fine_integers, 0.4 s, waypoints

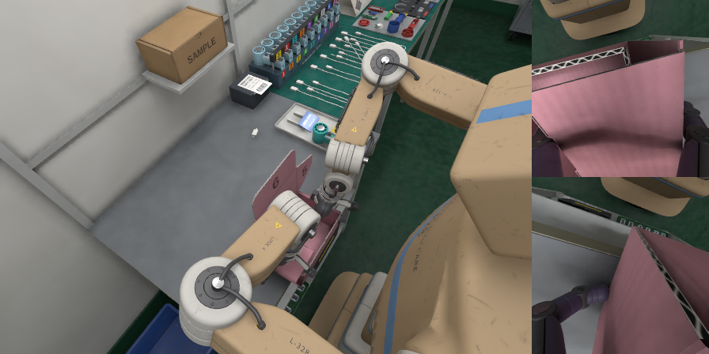R 355 -93 807, 20 9 -98, -29 96 3, 7, tips 0 -19 130, 0 4 129. L 353 78 852, 15 -6 -99, 19 98 -3, 126, tips 0 77 145, 0 -77 146. Base. Camera 179 316 1644, 37 -45 -81, -82 -56 -7
35539,-9288,80665,-4188,28991,845,689,0,-1927,13043,0,421,12932,35350,7759,85154,2866,29699,-701,12610,0,7697,14520,0,-7714,14579,0,0,0

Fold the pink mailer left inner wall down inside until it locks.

35447,-9348,80031,-4210,28905,928,0,0,-1306,12745,0,13,12630,35433,7099,86549,1723,30266,-2974,12610,0,7790,14412,0,-7499,14635,18,-14,-2
